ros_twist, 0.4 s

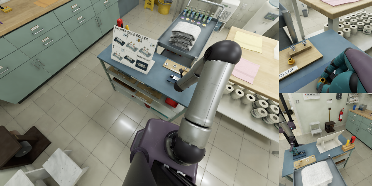R 599 28 828, 54 29 -79, 47 -88 0, 1, tips 17 36 124, 16 59 125, 7 44 68, -10 42 60, -21 40 54. Base. Camera -1 178 1580, 41 17 -90, 39 -92 0

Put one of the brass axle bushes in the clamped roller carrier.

twist: {linear: {x: 0.000, y: 0.000, z: 0.000}, angular: {x: 0.00, y: 0.00, z: 0.00}}
gripper: {position: 0.011}
thumb: {thumb_x: -0.004, thumb_y: -0.025, thumb_z: 0.000}
index: {index_x: -0.002, index_y: 0.022, index_z: 0.000}
middle: {middle_x: 0.000, middle_y: 0.000, middle_z: 0.003}
ring: {ring_x: 0.000, ring_y: 0.000, ring_z: 0.005}
little: {little_x: -0.001, little_y: 0.000, little_z: 0.005}
cmd_vel: {linear: {x: 0.000, y: 0.000}, angular: {z: 0.000}}
